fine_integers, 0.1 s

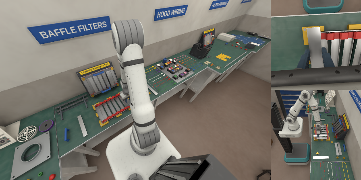R 399 -91 75, -1 -1 -100, -3 100 -1, 30. Base. Camera -12 107 769, 53 -36 -77, -56 -83 0
39942,-9075,7501,521,-31338,108,2950,0,0,0

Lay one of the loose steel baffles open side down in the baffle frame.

40638,-3759,7387,277,-31385,-16,2397,-5,0,0
